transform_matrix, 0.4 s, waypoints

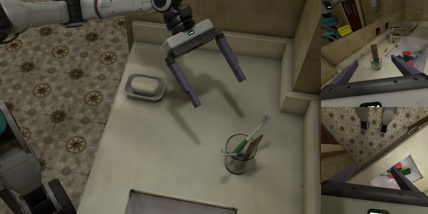R 437 53 289, 0 0 -100, 0 100 0, 128. L 375 647 215, 87 0 -49, 0 -100 0, 128. Camera 836 201 1017, -50 30 -81, 55 83 -3
right matrix: -1.000 0.000 0.001 0.437 0.000 1.000 0.001 0.053 -0.001 0.001 -1.000 0.289; gripper: 0.128
left matrix: 0.490 0.001 0.872 0.375 -0.001 -1.000 0.002 0.647 0.872 -0.002 -0.490 0.215; gripper: 0.128

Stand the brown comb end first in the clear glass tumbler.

done
